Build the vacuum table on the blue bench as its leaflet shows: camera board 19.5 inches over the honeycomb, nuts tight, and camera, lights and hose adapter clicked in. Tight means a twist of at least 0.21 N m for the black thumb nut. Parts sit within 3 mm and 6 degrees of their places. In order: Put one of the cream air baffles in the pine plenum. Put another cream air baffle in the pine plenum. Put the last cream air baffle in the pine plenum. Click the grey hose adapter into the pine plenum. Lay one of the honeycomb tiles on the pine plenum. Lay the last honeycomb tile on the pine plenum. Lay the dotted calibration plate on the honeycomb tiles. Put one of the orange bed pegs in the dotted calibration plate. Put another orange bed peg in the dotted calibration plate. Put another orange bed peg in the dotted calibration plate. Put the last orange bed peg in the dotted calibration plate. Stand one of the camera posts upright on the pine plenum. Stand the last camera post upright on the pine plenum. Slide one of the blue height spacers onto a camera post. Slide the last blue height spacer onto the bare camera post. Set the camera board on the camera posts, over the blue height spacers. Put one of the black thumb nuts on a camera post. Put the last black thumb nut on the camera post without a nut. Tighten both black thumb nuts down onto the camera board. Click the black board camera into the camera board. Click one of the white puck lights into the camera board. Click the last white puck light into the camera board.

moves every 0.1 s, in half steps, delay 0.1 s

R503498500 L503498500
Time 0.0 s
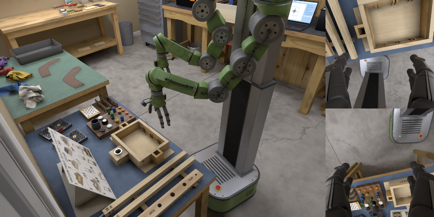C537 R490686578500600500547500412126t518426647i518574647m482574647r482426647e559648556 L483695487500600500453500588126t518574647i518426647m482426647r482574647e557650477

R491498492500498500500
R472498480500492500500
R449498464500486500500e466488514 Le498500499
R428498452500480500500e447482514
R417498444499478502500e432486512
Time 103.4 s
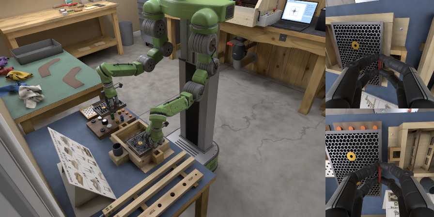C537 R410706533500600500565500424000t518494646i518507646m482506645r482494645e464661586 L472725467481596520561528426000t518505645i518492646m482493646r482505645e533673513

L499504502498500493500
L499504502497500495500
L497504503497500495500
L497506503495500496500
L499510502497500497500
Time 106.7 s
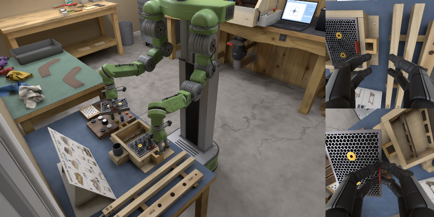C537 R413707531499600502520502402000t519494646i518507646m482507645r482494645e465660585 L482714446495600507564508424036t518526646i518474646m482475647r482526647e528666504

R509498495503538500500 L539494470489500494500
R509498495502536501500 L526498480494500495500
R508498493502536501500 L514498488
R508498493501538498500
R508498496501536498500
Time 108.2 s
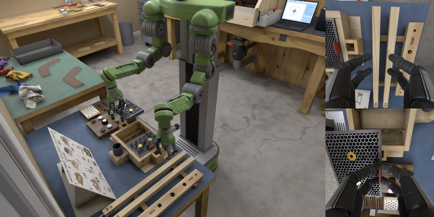C537 R420707525504600506423507436000t519494646i518507646m482507645r482494645e464652582 L491713438500600500565500424036t518526646i518474646m482475647r482526647e530668502

R508498496501536498500
R509498495500536497500
R509498495500536497500
R508498496501538498500
R508498496501538498500
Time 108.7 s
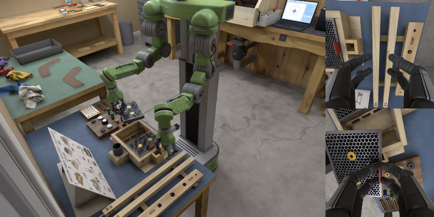C537 R422707523508600504406509467000t519494646i518507646m482507645r482494645e464652581 L491713438500600500565500424036t518526646i518474646m482475647r482526647e530668502

R508498493500536497500
R508498493500536497500
R509498495500536497500
R509498495500536497500
R508498496500538497500
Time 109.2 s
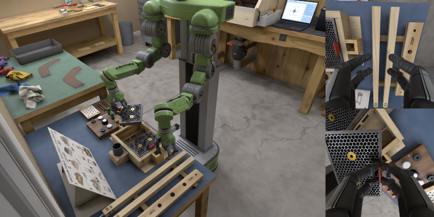C537 R423707521510599502401510498000t519494646i518507646m482507645r482494645e464652581 L491713438500600500565500424036t518526646i518474646m482475647r482526647e530668502

R508498496500538497500
R508500496500536497500m499455463
R509500495500536497500
R509498495500536497500
R509498495498536496500
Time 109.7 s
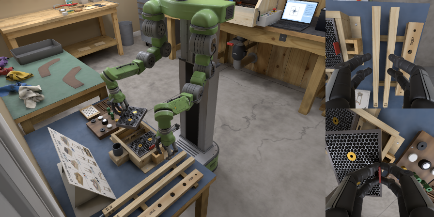C537 R426707519512599498408512536000t519494646i518507646m482507645r482494645e465652582 L491713438500600500565500424036t518526646i518474646m482475647r482526647e530668502

R509498495498538496500
R508498496498538499500
R510502498498536499500
R510512498497534497500
R507544498500526497500
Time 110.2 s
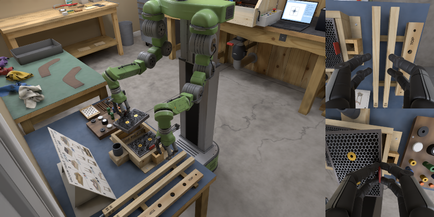C537 R428708517512599493426514566000t519494646i518507646m482507645r482494645e466654583 L491713438500600500565500424036t518526646i518474646m482475647r482526647e530668502

R501570498498514499500
R500568500
R500550503
R502526501
hold
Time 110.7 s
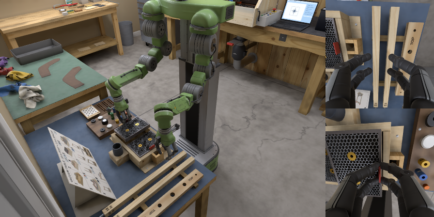C537 R429723516512599490436515575000t519494646i518507646m482507645r482494645e467660584 L491713438500600500565500424036t518526646i518474646m482475647r482526647e530668502

R502498501500500500500
hold
hold
R500504503496500499500
R500508503494502498500
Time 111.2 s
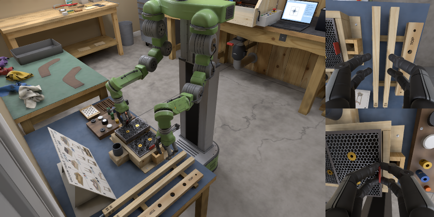C537 R429724516512599491435515575000t519494646i518507646m482507645r482494645e467660584 L491713438500600500565500424036t518526646i518474646m482475647r482526647e530668502

R500510503497502497500
R499508502
R496506502
R496502502
R499500502499500504500
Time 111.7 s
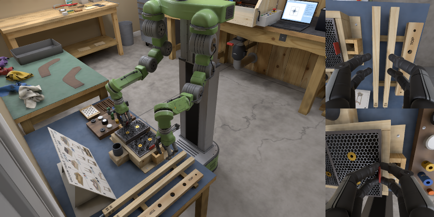C537 R429727516513598489436517575000t519494646i518507646m482507645r482494645e467662585 L491713438500600500565500424036t518526646i518474646m482475647r482526647e530668502

R500502500499500507500
R500504500502500507500
R500504500502500507500
R501506498503500505500
R501508498503500505500
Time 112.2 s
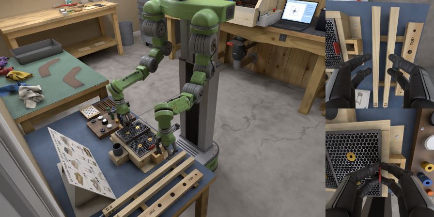C537 R429728516509599490436514575000t518494646i518507646m482507645r482494645e468662585 L491713438500600500565500424036t518526646i518474646m482475647r482526647e530668502

R503510500
R502512501502502501500
R502508501
hold
hold
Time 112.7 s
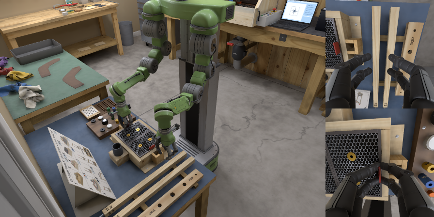C537 R429731516506600493436509576000t519494646i518507646m482507645r482494645e469663584 L491713438500600500565500424036t518526646i518474646m482475647r482526647e530668502

R502500501t500521488i500470481m500474485r500529481
R502500501500500500500t500499500i500499500m500499500r500501500
Ri500501500m500501500r500499500
Rt500499500i500501500m500501500r500499500
Rt500499499i500501499m500501499r500499499
Rt500498499i500501499m500501499r500498499
Rt500491500i500509500m500509500r500491500
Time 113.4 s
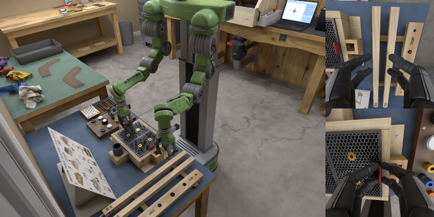C537 R429731516506600493436509576002t519491646i518510647m482510646r482491646e469663584 L491713438500600500565500424036t518526646i518474646m482475647r482526647e530668502

Rt500491501i500510500m500511501r500491501
Rm500508501
Ri500503500m500503501
hold
hold
R499474502t500494500i500505500m500505500r500494500
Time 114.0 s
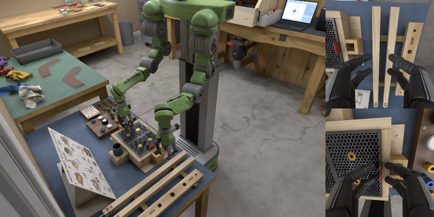C537 R429731516506600493436509576021t519482647i518519646m482519647r482482646e469663584 L491713438500600500565500424036t518526646i518474646m482475647r482526647e530668502

R492452507500496500500t500489500i500511500m500511500r500488500e497490500
R460452524502480501500t500484500i500516500m500516500r500483500e486500499 Le498500499
R427466544502462501500t500482500i500519500m500518500r500481500
R404482559502450501500t500482500i500519500m500519500r500481500
R395492570502446504500t500482500i500519500m500519500r500481500
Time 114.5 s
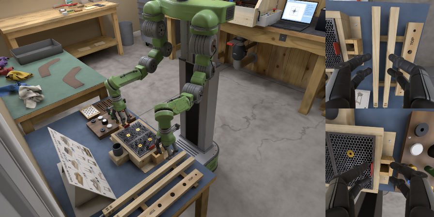C537 R421722521506600494425509565050t519466647i518533646m482533647r482467647e466662584 L491713438500600500565500424036t518526646i518474646m482475647r482526647e530668502

R396498581503444505500t500482500i500519500m500520500r500481500
R401500585503442505500t500482500i500519500m500519500r500481500
R404500587502440504500t500485500i500516500m500515500r500485500
R406500589501442506500
R405500590501442506500
